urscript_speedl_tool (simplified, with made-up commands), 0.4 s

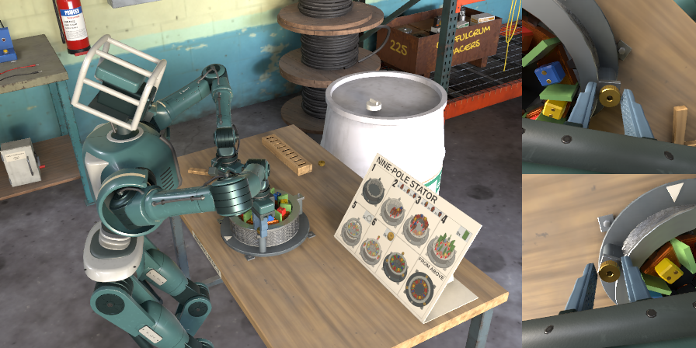R -54 1033 1344, -1 100 -1, -46 0 89, 33. L -153 1033 1545, 0 100 0, -75 0 66, 33. Base. Camera 1130, -3 53 85, 100 5 0

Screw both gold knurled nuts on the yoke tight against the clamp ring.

right: speedl(in_tool([-0.001, -0.001, 0.000, 0.01, 0.00, -2.18]), a=5)
right: rq_move(179)
left: speedl(in_tool([-0.002, 0.001, 0.001, 0.00, 0.00, -2.19]), a=5)
left: rq_move(179)
set_base([0.000, 0.000, 0.000])
